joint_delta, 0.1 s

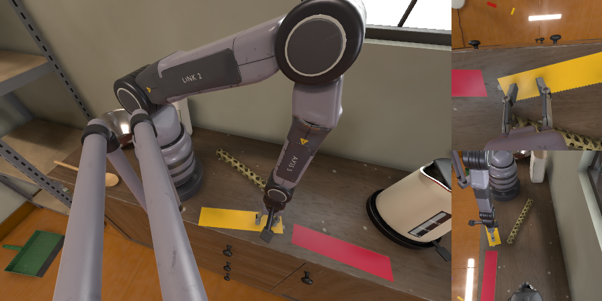R joints 52 59 123 -2 -2 69, 211 -269 17, 0 0 -100, -87 49 0, 36. Camera 12 -427 566, 27 62 -73, 92 -40 0

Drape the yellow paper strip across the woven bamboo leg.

R499507499507494494490
